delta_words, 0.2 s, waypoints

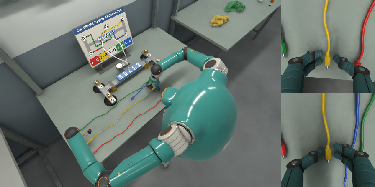R 107 1024 685, 0 100 4, -72 -3 69, 23, tips 0 -19 144, 12 20 146, -12 20 146. L -343 1024 252, -3 100 1, 69 3 -73, 24, tips 0 20 145, 12 -20 147, -12 -20 146. Base. Camera 1040, 1 85 53, 100 -1 0

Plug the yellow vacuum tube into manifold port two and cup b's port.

R left 1 down 5 away 1 cw 1 close 6t500504499i500496499m500495499 L down 6 away 1 tipaway 0t500500500i500501500m500501500 B500500500
